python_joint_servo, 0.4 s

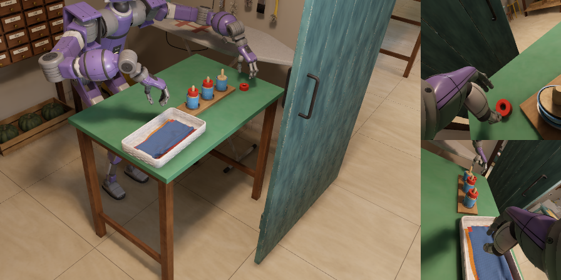R joints 110 63 -71 105 97 -64 -16, 523 -201 952, 0 0 -100, 56 83 0, 21, tips 15 29 124, 21 64 125, 4 65 125, -13 65 122. L joints 86 65 -50 95 64 -63 21, 589 353 890, 0 0 -100, -100 8 0, 61, tips 15 -9 124, 24 -85 126, 6 -85 125, -10 -40 66. Torso joints 361. Base. Camera 1549 -1184 1853, -47 63 -61, 77 63 5
right.servo_j([1.913, 1.102, -1.235, 1.835, 1.690, -1.120, -0.286])
right.gripper.move(0.021)
right.move_thumb(0.015, 0.029, 0.124)
right.move_index(0.021, 0.064, 0.125)
right.move_middle(0.004, 0.065, 0.125)
right.move_ring(-0.013, 0.065, 0.122)
left.servo_j([1.498, 1.133, -0.868, 1.650, 1.118, -1.108, 0.362])
left.gripper.move(0.061)
left.move_thumb(0.015, -0.009, 0.124)
left.move_index(0.024, -0.085, 0.126)
left.move_middle(0.006, -0.085, 0.125)
left.move_ring(-0.010, -0.040, 0.066)
torso.move(0.361)
base.move(0.000, 0.000, 0.000)

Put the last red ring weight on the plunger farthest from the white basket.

right.servo_j([1.914, 1.101, -1.235, 1.835, 1.690, -1.121, -0.286])
right.move_thumb(0.015, 0.028, 0.124)
right.move_index(0.021, 0.065, 0.125)
left.servo_j([1.431, 1.122, -0.930, 1.613, 1.072, -0.979, 0.379])
left.gripper.move(0.060)
left.move_middle(0.006, -0.084, 0.125)
left.move_ring(-0.010, -0.041, 0.065)
